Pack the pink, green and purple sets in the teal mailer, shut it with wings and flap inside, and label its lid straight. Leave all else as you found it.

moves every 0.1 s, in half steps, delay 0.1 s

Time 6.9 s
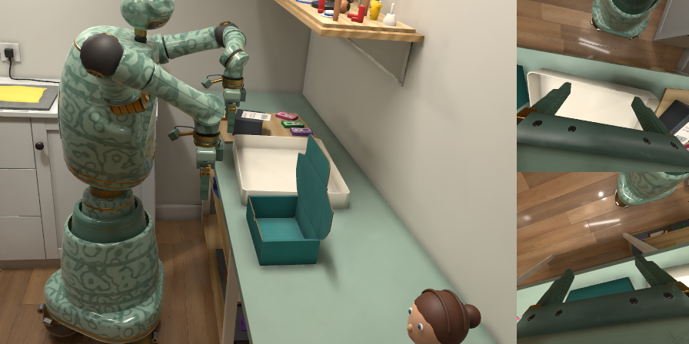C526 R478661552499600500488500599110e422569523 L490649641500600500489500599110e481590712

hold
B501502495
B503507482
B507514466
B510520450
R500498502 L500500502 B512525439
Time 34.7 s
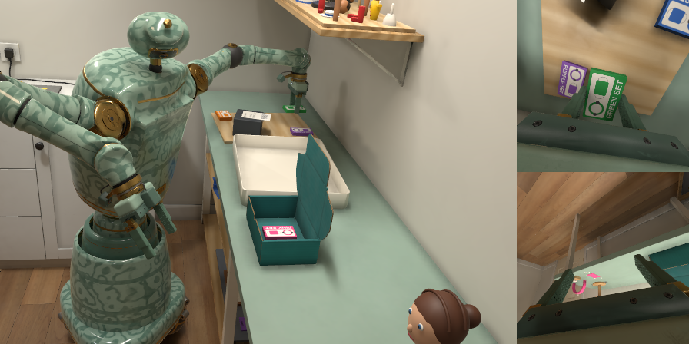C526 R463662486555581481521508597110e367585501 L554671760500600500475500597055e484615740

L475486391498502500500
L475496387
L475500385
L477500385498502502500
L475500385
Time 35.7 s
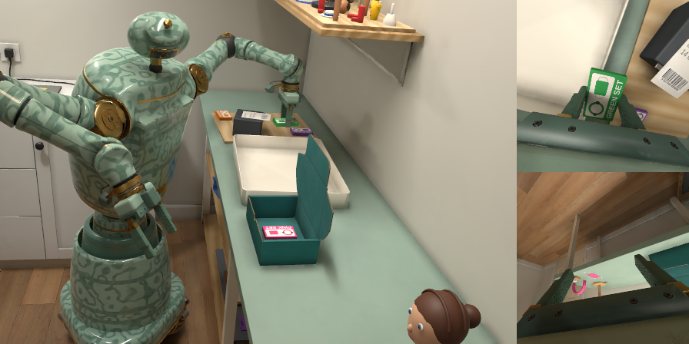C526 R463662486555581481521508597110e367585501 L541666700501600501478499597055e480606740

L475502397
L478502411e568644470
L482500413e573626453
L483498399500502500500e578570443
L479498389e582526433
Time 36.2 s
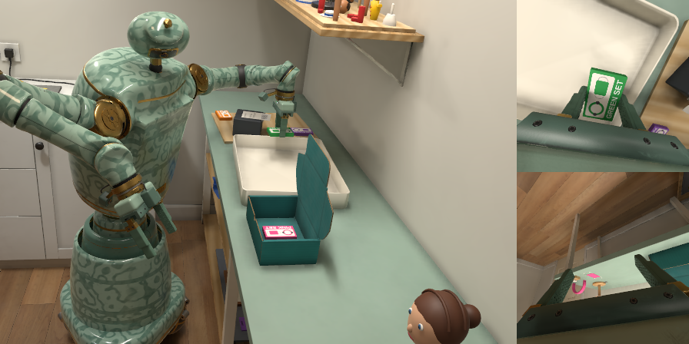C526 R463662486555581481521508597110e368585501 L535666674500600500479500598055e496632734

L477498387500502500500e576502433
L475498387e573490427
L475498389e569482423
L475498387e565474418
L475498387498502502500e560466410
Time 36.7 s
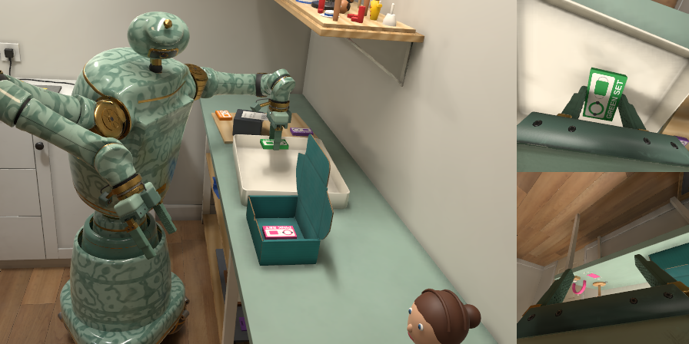C526 R463662486555581481521508597110e368585501 L529666645500600501480499598055e516633715

L477498385e554460404
L481498387e544464403
L485498387e535468396
L489500384498500500500
L495500384
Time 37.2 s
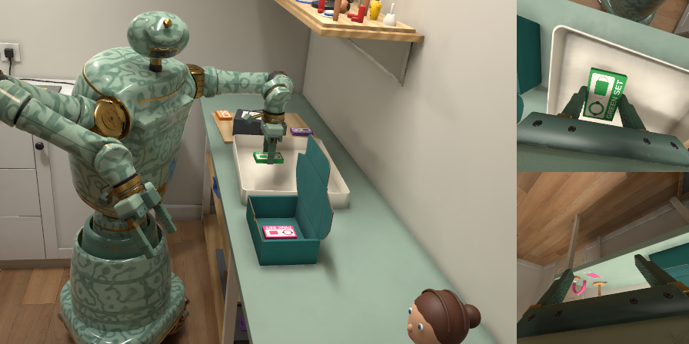C526 R463662486555581481521508597110e368585501 L523666615500600501481499598055e529623688

L503500384496502500500
L511500385e503510392
L517502385e493514392
L521502386e485512393
L523500386e477508393
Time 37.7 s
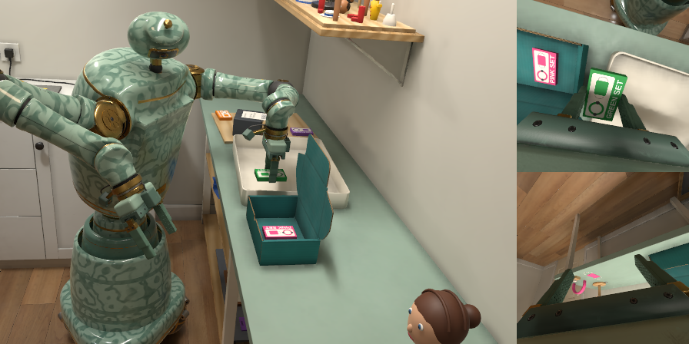C526 R463662486555581481521508597110e368585501 L525666585500600501483499598055e531622658

L525502386e467510390
L527500386496502500500
L525502392
L520504411
L514504437
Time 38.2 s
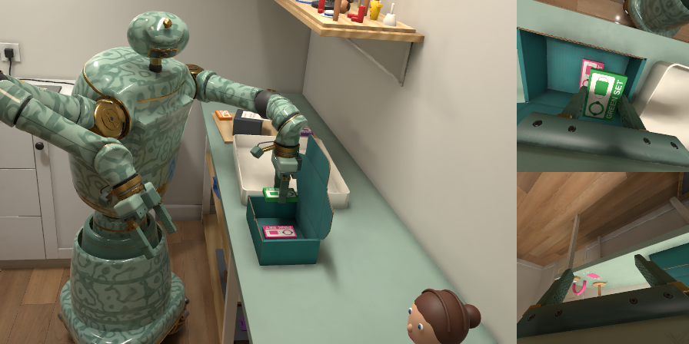C526 R463662486555581481521508597110e368585501 L531666558500600501484499599055e520623628

L508502469
hold
hold
hold
L500522500
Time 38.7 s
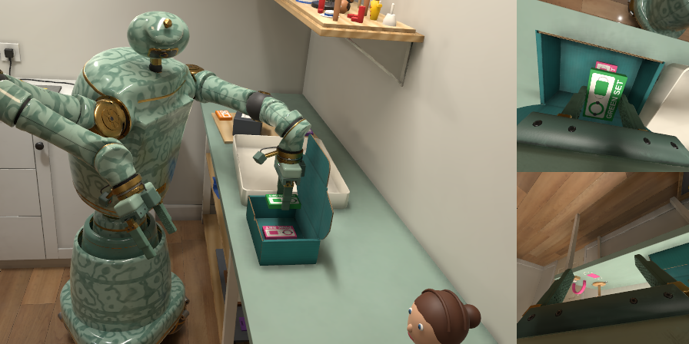C526 R463662486555581481521508597110e368585501 L533666550500600500484500599055e514622619

L500546500
L502564502
L502570502
L502564502
L502552502
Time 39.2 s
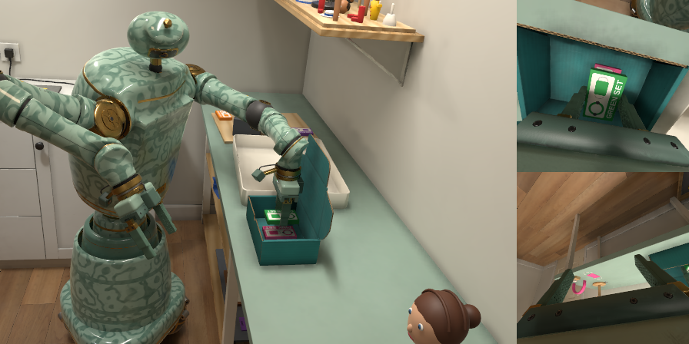C526 R463662486555581481521508597110e368585501 L533680550500600500484500599055e514629619

L502538500
L500528500
L498514500
hold
hold
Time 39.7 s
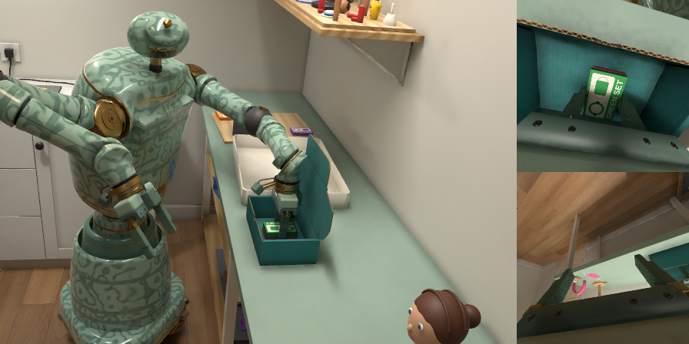C526 R463662486555581481521508597110e368585501 L533688550500600500484500599055e513635619

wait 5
L500498500500500500517
hold
hold
hold
L498478502
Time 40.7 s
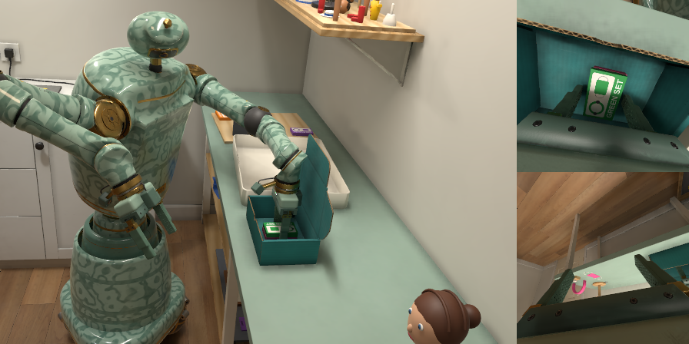C526 R463662486555581481521508597110e368585501 L534688550500600500484500599072e513635619

L498444502
L499414508
L495400520
L489414545
L481450579
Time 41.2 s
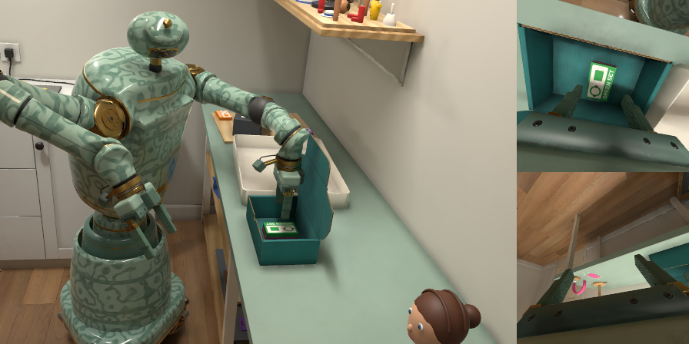C526 R463662486555581481521508597110e368585501 L533670552500600499483501599072e516627621

L477482606
L475496616
L473500616
L473500614e527500608
L475500616e517502607
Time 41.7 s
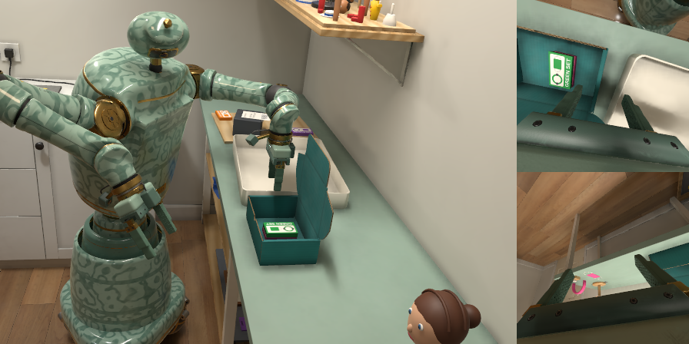C526 R463662486555581481521508598110e368585501 L527666580501600499484501599072e529623649

L481502615e509500608
L487502615e501500610
L495502617e493502611
L506500618e483502611
L513500615e473504612
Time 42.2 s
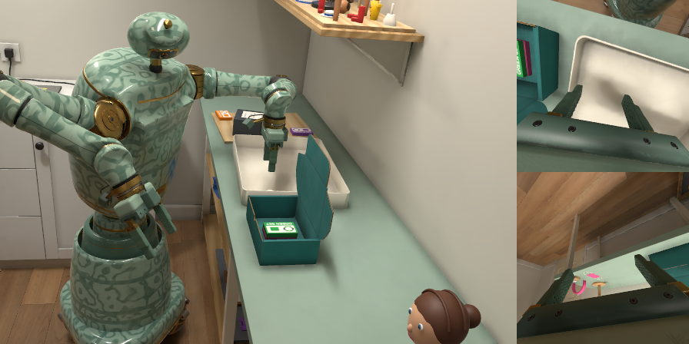C526 R463662486555581481521508598110e368585501 L524666607501600499483501599072e531624678

L519502615502502502500e463506611
L525502615e455506609
L529502614e449506604
L531502612502500500500e444506594
L531500610
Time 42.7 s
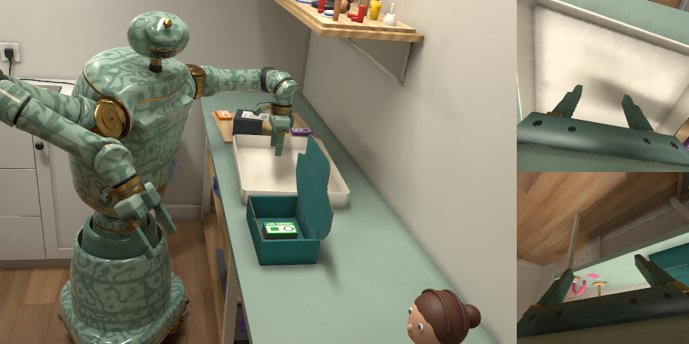C526 R463662486555581481521508598110e368585501 L531666640500600499484501599072e521626708

L531500612
L533500612
L533500612
L531500610
L531500610
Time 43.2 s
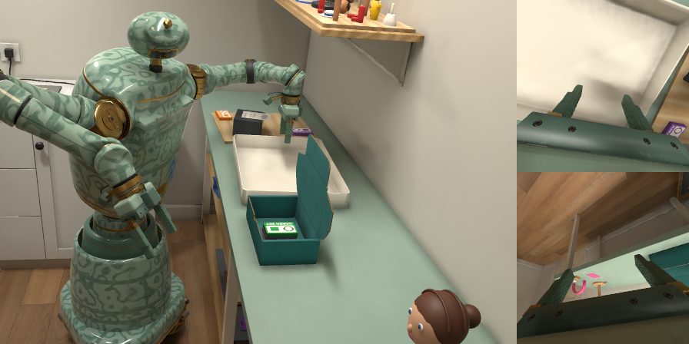C526 R463662486555581481521508598110e368585501 L540666669500600499484500599072e504625728

L533500610
L533500610500502498500
L531500610
L531500610
L533500610
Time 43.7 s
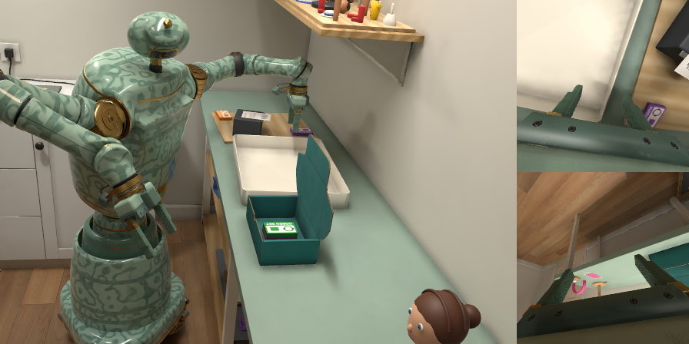C526 R463662486555581481521508597110e368585501 L549666699500600499485501599072e490622738

L533500610
L533500610
L533500610
L531504606
L531514602
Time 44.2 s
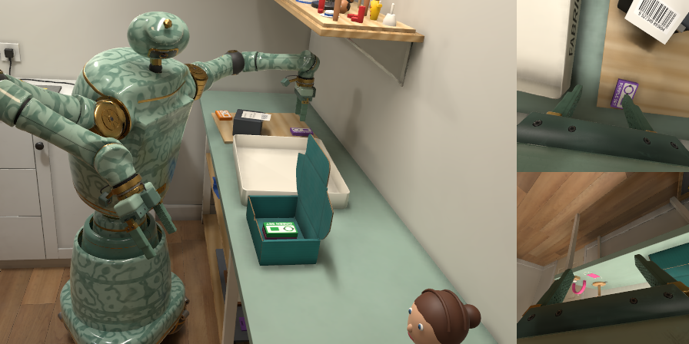C526 R463662486555581481521508597110e368585501 L558666728500600499485501599072e487621739

L525532583
L517556551
L510556523
hold
L500508500
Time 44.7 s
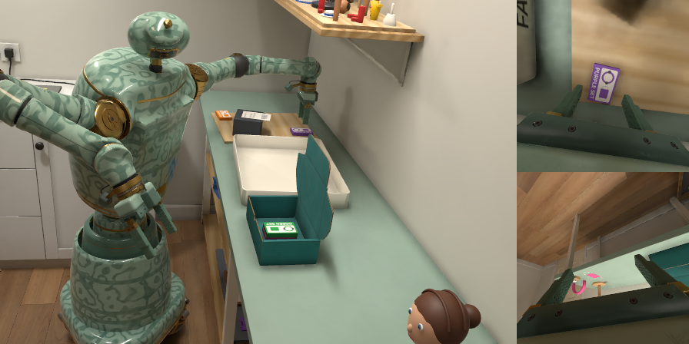C526 R463662486555581481521508597110e368585501 L563677743499600499485501599072e491623738

hold
hold
L502524498
L502550498
L502560498
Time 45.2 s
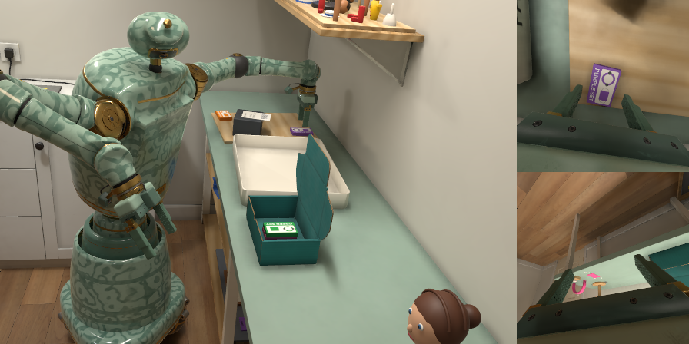C526 R463662486555581481521508597110e368585501 L563680743500600500485500599072e491623738

L500554500
L498532500
hold
hold
L500498500
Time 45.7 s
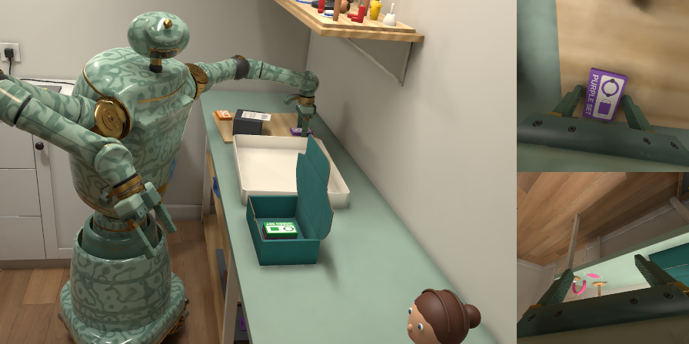C526 R463662486555581481521508597110e368585501 L563690743500600500485500599072e491625737

L500498500502500500481
hold
hold
hold
L500494500
L500464500498500500497
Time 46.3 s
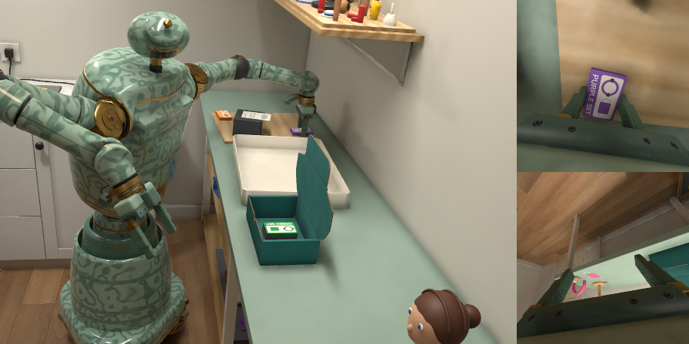C526 R463662486555581481521508597110e368585501 L563690743500600500485499599055e491625737

L498428498
L495406490
L490402475
L482428445
L475456415
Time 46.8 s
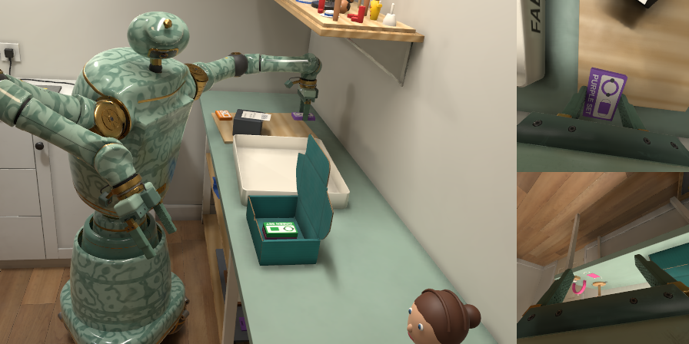C526 R463662486555581481521508597110e368585501 L562672740500600500485500599055e490622738

L469480398
L467494392
L467502390
L465502390
L465500390
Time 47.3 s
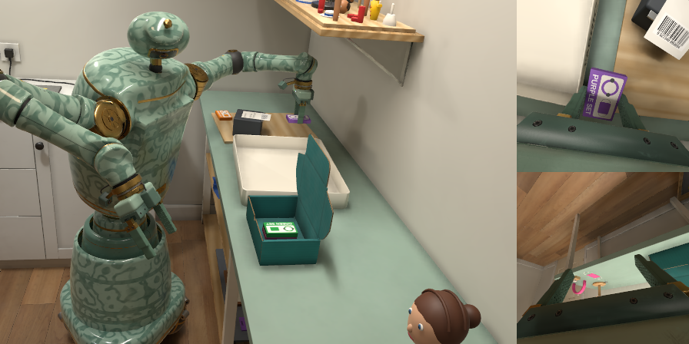C526 R463662486555581481521508597110e368585501 L554666715501600501485500599055e487621739

L467500390
L467500390
L465502390e543512477
L465500390e548512471
L467498390e556510462
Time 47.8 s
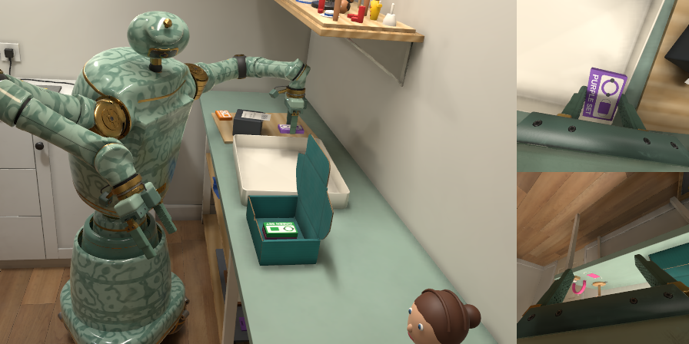C526 R463662486555581481521508597110e368585501 L546666687500600500485500599055e494623736

L467500390500498502500e561510456
L467500392
L465500392
L465498392
L467498392
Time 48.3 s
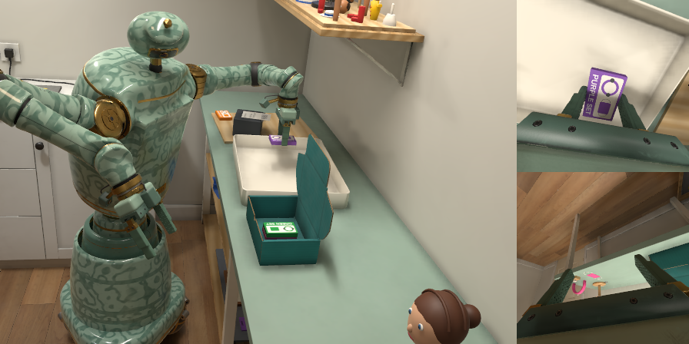C526 R463662486555581481521508597110e368585501 L536666655500600501484499599055e510626723

L469498394
L467498394
L467498394
L471498392e545500397
L475498389e537502393
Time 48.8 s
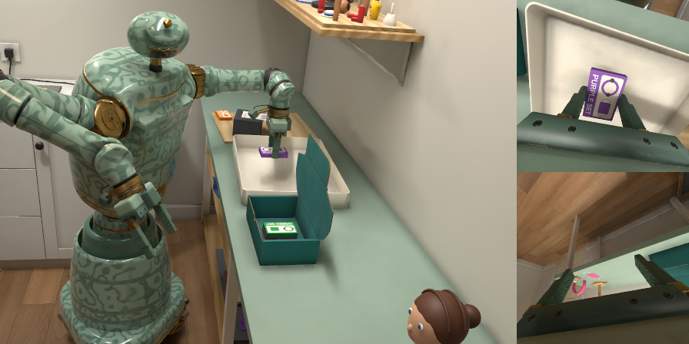C526 R463662486555581481521508597110e368585501 L527666627500600501484499599055e525624700

L483500389e529500392
L491498390e519498393
L499500390498498500500e511500393
L507500387e501502394
L515500389e493504394
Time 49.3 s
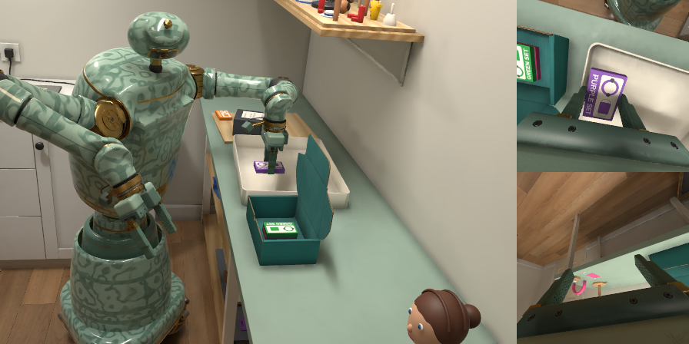C526 R463662486555581481521509597110e368585501 L524666597500600501483499599055e532623670

L521500390e487506397
L523502392e479508397
L527500390e469506394
L527498390
L525500394
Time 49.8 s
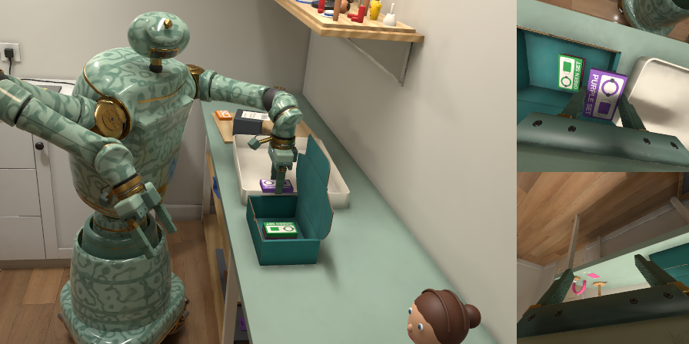C526 R463662486555581481521509597110e368585501 L529666568500600501483499599055e527624641

L522502412
L518502433
L512500463
hold
hold
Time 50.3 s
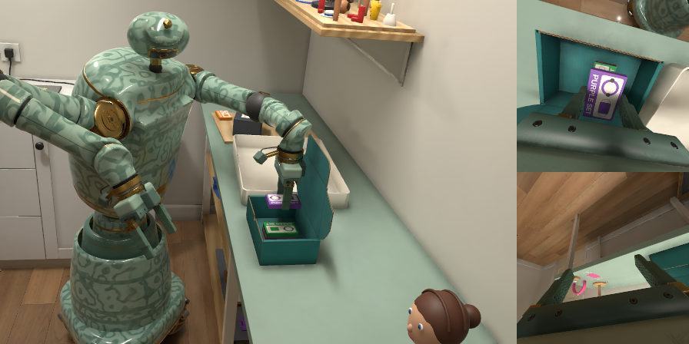C526 R463662486555581481521508597110e368585501 L533666550500600501483499599055e513622618

L502500502498500500500
L500506500
L498532502
L498558502
L500570500
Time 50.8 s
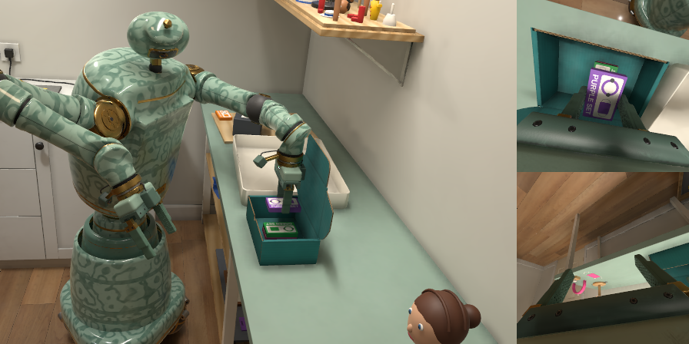C526 R463662486555581481521508597110e368585501 L533671550500600500483500599055e514624619

L500566500
L498550502
L498532502
L500514500
L500504500
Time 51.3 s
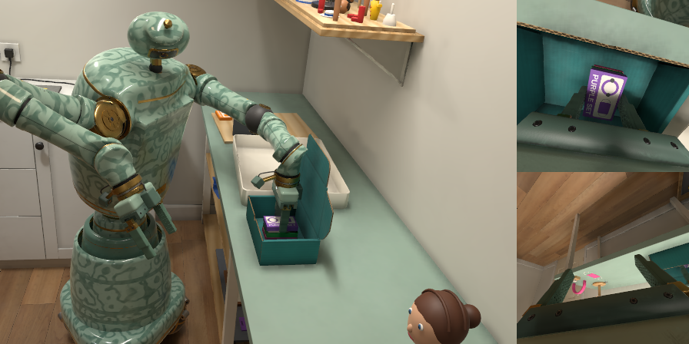C526 R463662486555581481521508597110e368585501 L533684550500600500483500599055e514633620

hold
hold
L500498502500500500517
hold
hold
hold
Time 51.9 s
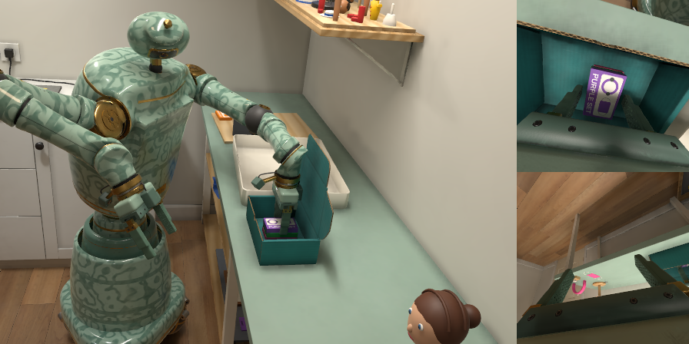C526 R463662486555581481521508597110e368585501 L533684550500600500483500599072e514633620

R504498506498492502500 L498480500
R515498517498480504500 L498444500
R524498525498472506500e515516479 L492416505500502500500
R528498528499468508500 L481402515500508500500
R530498530499466508500 L464406530500518500500
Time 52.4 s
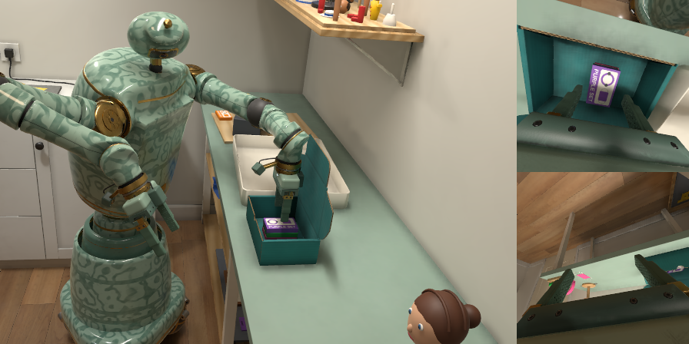C526 R466662490554583489505510599110e370586499 L532672551500600500485500599072e515628620

R530498532499464508500 L447420549500530500500
R528498530499464508500 L444444560500542500500
R528500530499464508500 L452468561498552498500
R528500528499466508500 L469486552496558496500e525520550
R530500528499466510500 L483496543492562497500e521536545
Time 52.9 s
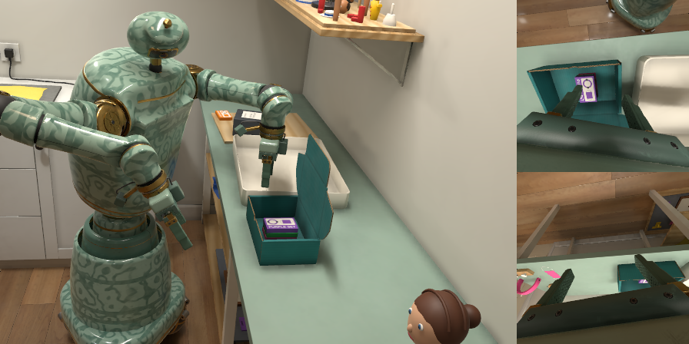C526 R474662497549587505472511595110e377594491 L521656564502600497520502598072e523619633

R528498530499464510500 L488502537490566495500e517544541
R526498528499466508500 L492506537490566493500e513548539
R528496528498466506500e551492489 L492506539490566493500
R528498530498466506500e560468496 L495508540492566495500e511540547
R528498530499464508500e562460502 L495510540492566495500
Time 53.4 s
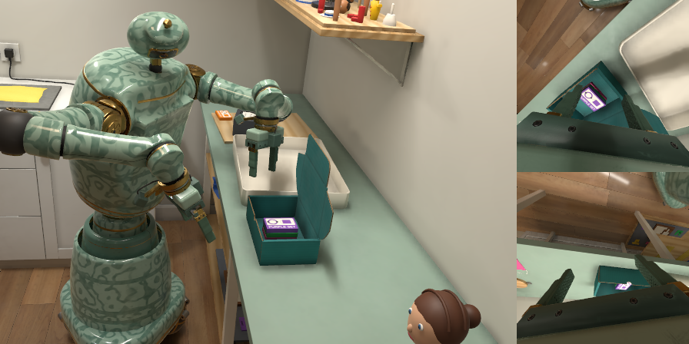C526 R482662504538591517443509581110e389601484 L518657574503599486572508569072e528631645

R528498530499464508500 L494508538490566493500e505534548
R528498530499464508500 L493508541490566493500e503534548
R526498528499466508500 L493506541490566493500e499536546
R526498528499466508500 L491508541490566495500e497534546
R526498526498466506500 L493508541490566493500
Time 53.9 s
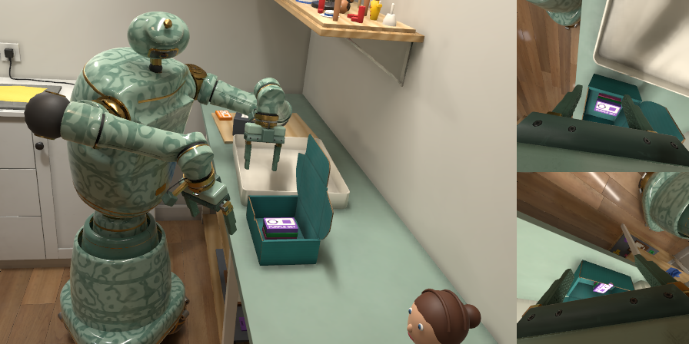C526 R489662512523594525419504558110e406591485 L517659584497597476599506514072e529641658

R524498525498468506500 L493508541490564493500e495530544
R519498521498474506500 L491508541490564493500e495526542
R511498515500482504500 L492504533492550495500
R505498508 L495502516496526498500
hold
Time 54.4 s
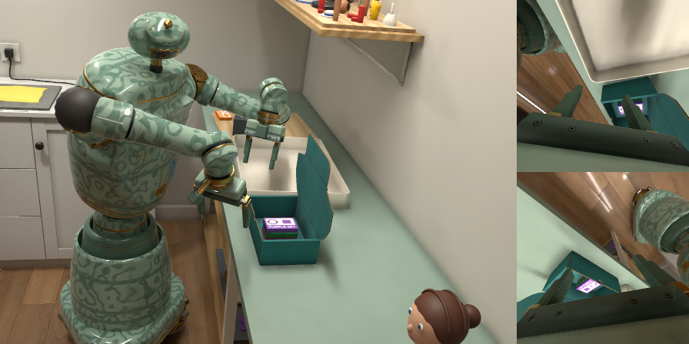C526 R494662517511595528408500538110e420588488 L515661594489595471593500464072e528649669

L500500498502500500500
L500500500
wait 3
R498498500
hold
R496498500
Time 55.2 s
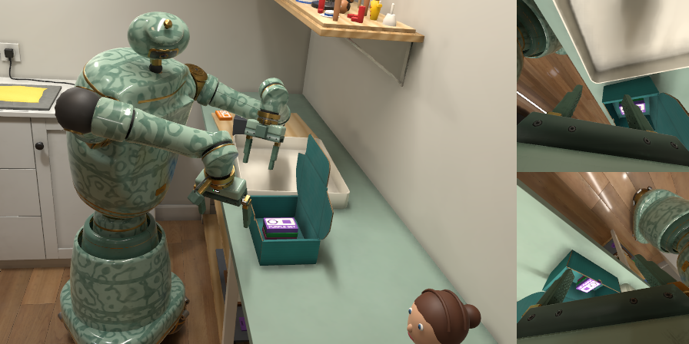C526 R494662517512595529407500538110e420588488 L515661594488595471592500462072e527649669

hold
hold
R500498500 L498496500
R500490500498500500500e500490502 L498488500e503468516
R498476500e498476506 L498476500e504430530
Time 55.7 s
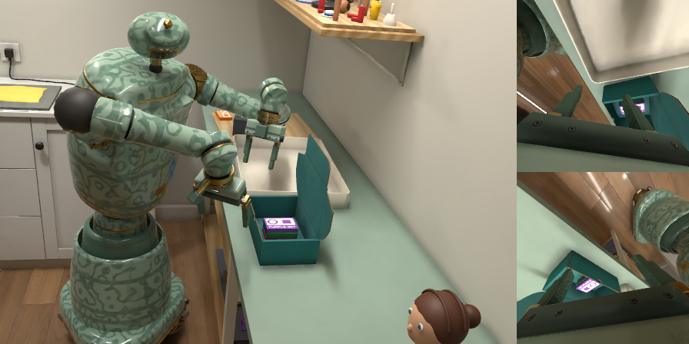C526 R494661516511595529408500538110e420588488 L515661594488595472592500462072e528649669

R496460502500500498500e495460508 L498460502500500498500e500406534
R496450502e495454510 L496450502e496400530
R498442502e495452512 L498442502e492400525
R498446502e497452510 L500444502498500500500e489412519
R498454500e497456510 L498452500e487428515
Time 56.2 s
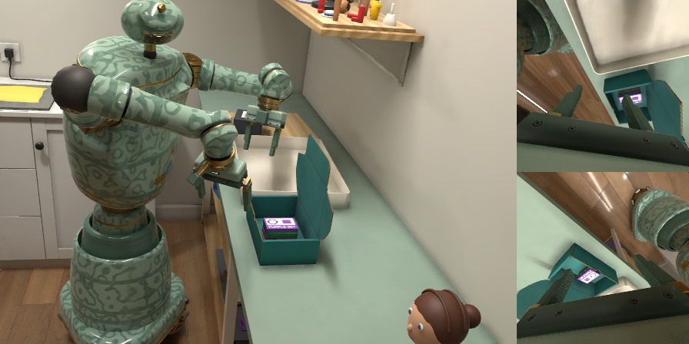C526 R494650517512595528408501538110e418578490 L515650594489595472592499462072e527625676

R500458500e499460508 L498458500e487438511
R500460500e501460508 L500460500e486442507
R500458502e499458508 L500458500e486442507
R500456500e499460508 L500458500e486440505
R500460500e501462508 L500460500e486442505
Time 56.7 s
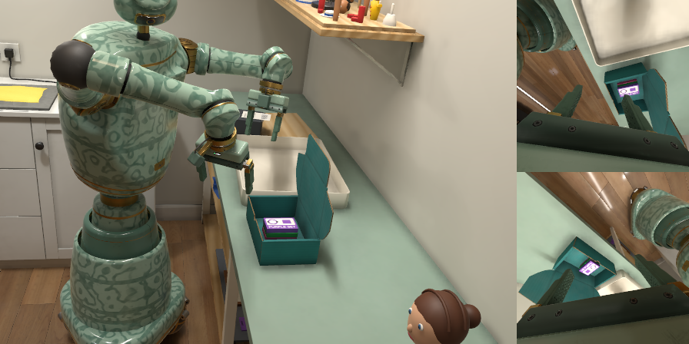C526 R494637517512595528408500538110e418566493 L515637594489595471592499461072e524608679

R500460500e501462508 L500460500e486442505
R500464500e502462506 L500462500e488444505
R500474500500500500500e504468506 L500472500e488452505
Re504486502 L500488502500500502500e492470503
hold
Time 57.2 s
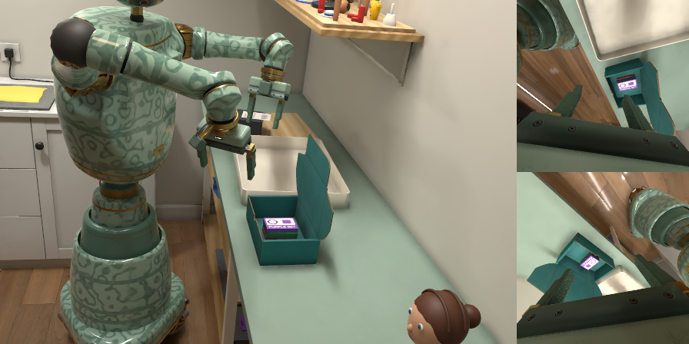C526 R494629517512595528407500538110e418557495 L515628594489595471592499461072e521593680

hold
R500496500500500500500 L500498500
hold
hold
B500497503
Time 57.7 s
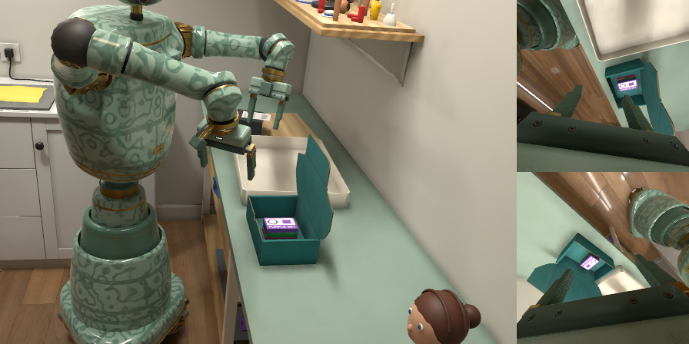C526 R494629516511595528407500538110e419556494 L515629594488595471592500461072e520592680

B500490511
L498498498 B500481520
B500472529
B501464536
B501458544
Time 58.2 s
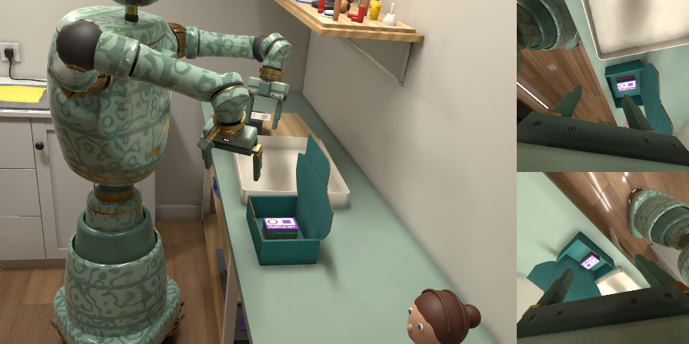C526 R498629514510595529405500532110e423556489 L514629593490595470595500468072e514592680

B501452550
B502448554
B503445558
B503443560
B502442561
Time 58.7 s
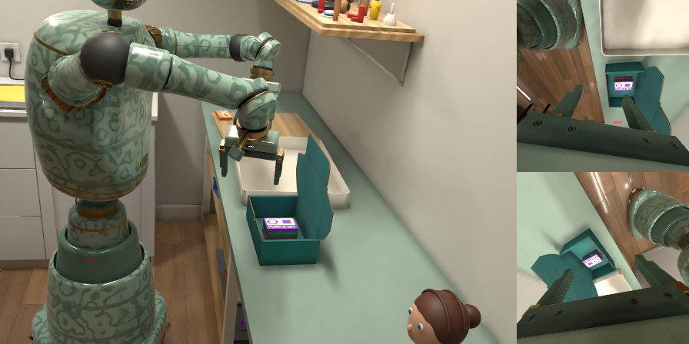C526 R509629509504595530401500513110e440556470 L509629589496595469599500487072e494592675

B502444559
B502446557
B502450552
B501454547
B501461541
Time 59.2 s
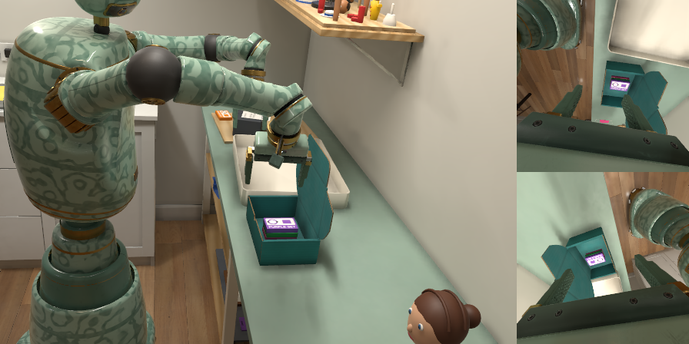C526 R522629506497595530400500492110e463556454 L506629585502595469600500508072e473592665

B501468534
B501475526
B500483517
B500492508
hold
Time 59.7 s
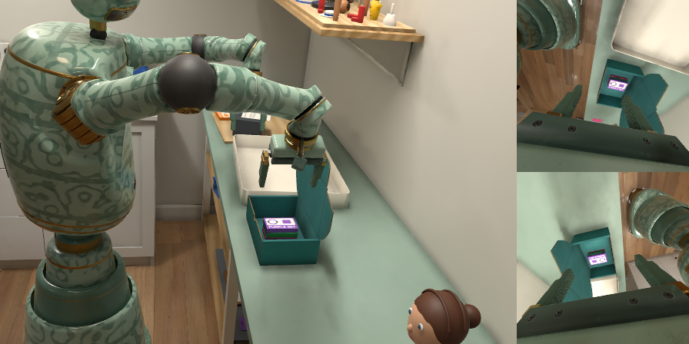C526 R529629506494595530402500482110e477556447 L505629582505595469598500518072e462592658

hold
hold
hold
hold
hold
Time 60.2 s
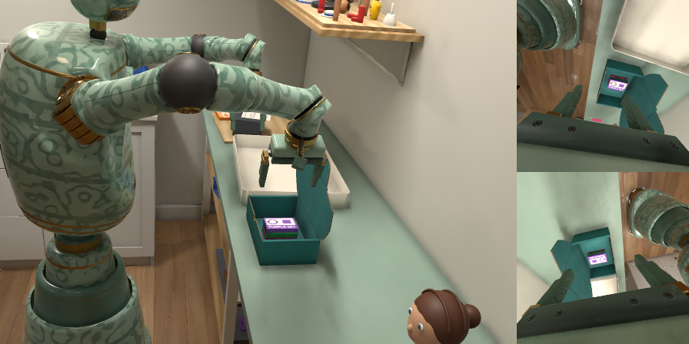C526 R529629506494595530402500482110e478556447 L505629582505595469598500518072e462592658

hold
R516504503500500500460e512514505 L524504504500500500468
R536510504500500500460e525528512 L551510507
R553516507500500500460e533538520 L573516511
R563518508500502500470e536536530 L585518513
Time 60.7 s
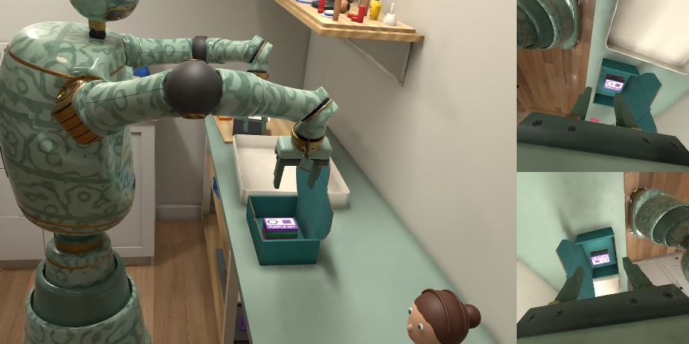C526 R534630506494595530402500482057e480559448 L512630583505595469598501518040e463593656

R565518510 L589518514
R565518510502502500500 L589516514
R563518510e535540542 L587516514502502498500
R561516508 L585516513
R548514505 L571514509
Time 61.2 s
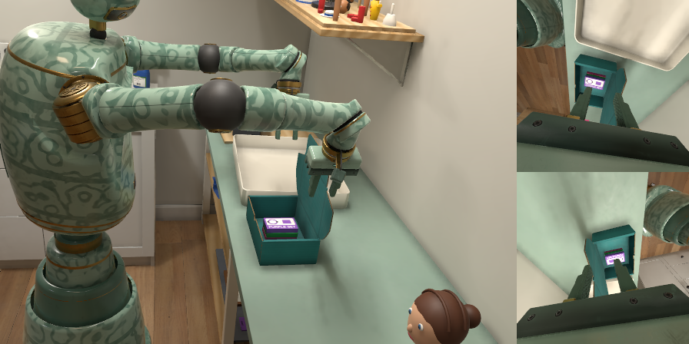C526 R551635508494595531402499483040e490569458 L535635587504595469599501516040e471595642

R536510504e516530529 L551510509
R518504503 L526502506
hold
hold
hold
